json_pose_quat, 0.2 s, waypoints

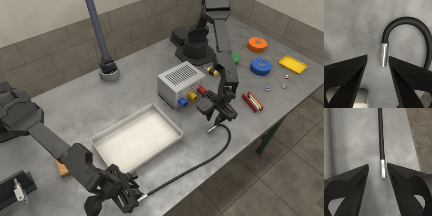R 608 -141 45, 8 50 -86, 99 4 11, 28. L 502 238 42, 4 -19 -98, 100 9 2, 32. Camera 887 -223 794, -55 33 -76, 50 87 1
{"right": {"position": [0.608, -0.141, 0.045], "rotation": [0.149, -0.658, -0.705, -0.219], "gripper": 0.028}, "left": {"position": [0.502, 0.238, 0.042], "rotation": [0.080, 0.672, 0.734, -0.058], "gripper": 0.032}}

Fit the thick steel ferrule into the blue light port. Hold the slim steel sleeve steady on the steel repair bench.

{"right": {"position": [0.610, -0.141, 0.044], "rotation": [0.148, -0.658, -0.704, -0.221]}, "left": {"position": [0.502, 0.239, 0.040], "rotation": [0.080, 0.673, 0.733, -0.058]}}
